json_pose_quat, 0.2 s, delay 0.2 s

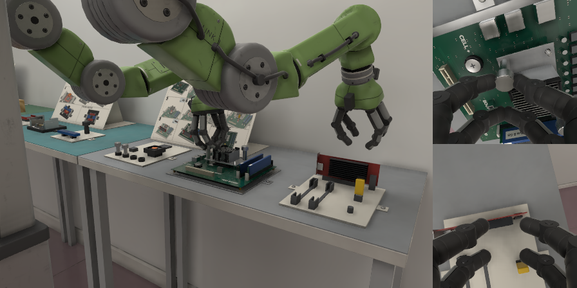R 569 -336 1020, 42 -7 -91, -17 -99 0, 30, tips 18 -23 147, 18 23 147, -18 23 147, -18 -23 147. L 506 43 954, -7 -20 -98, 95 -32 0, 12, tips 20 13 145, 18 -15 145, -18 -4 144, -18 4 144. Base. Camera -232 -488 1192, 79 56 -25, 58 -82 1
{"right": {"position": [0.569, -0.336, 1.020], "rotation": [0.019, 0.972, -0.083, 0.217], "gripper": 0.030, "thumb": [0.018, -0.023, 0.147], "index": [0.018, 0.023, 0.147], "middle": [-0.018, 0.023, 0.147], "ring": [-0.018, -0.023, 0.147]}, "left": {"position": [0.506, 0.043, 0.954], "rotation": [0.062, 0.807, 0.582, -0.086], "gripper": 0.012, "thumb": [0.020, 0.013, 0.145], "index": [0.018, -0.015, 0.145], "middle": [-0.018, -0.004, 0.144], "ring": [-0.018, 0.004, 0.144]}, "base": [0.000, 0.000, 0.000]}

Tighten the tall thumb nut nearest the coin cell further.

{"right": {"position": [0.569, -0.337, 1.020], "thumb": [0.018, -0.023, 0.146], "index": [0.018, 0.024, 0.147], "middle": [-0.018, 0.024, 0.147], "ring": [-0.018, -0.024, 0.147]}, "left": {"position": [0.503, 0.043, 0.955], "rotation": [0.054, 0.860, 0.499, -0.089], "gripper": 0.000, "thumb": [0.018, -0.025, 0.117], "index": [0.018, 0.038, 0.099], "middle": [-0.018, 0.043, 0.097], "ring": [-0.018, -0.043, 0.097]}}
